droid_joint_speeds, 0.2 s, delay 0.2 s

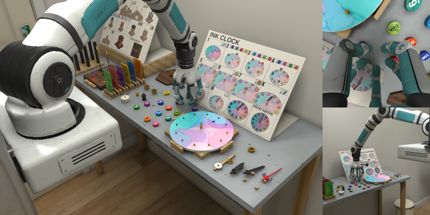R joints -21 63 77 0 39 -53, 640 224 45, 0 0 -100, 28 96 0, 38, tips 0 -27 147, 26 -8 147, 16 22 147, -16 22 147, -26 -9 147. Torso joints 812. Base. Camera -62 -584 721, 48 68 -55, 79 -61 -7

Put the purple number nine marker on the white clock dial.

[0.11, -0.01, 0.02, -0.01, -0.01, -0.02, 0.76, 0.000, 0.000, 0.000, 0.000, 0.000, 0.000, 0.000, 0.000, 0.000, 0.000, 0.000, 0.000, 0.000, 0.000, 0.000, 0.000, 0.000, 0.000, 0.00]
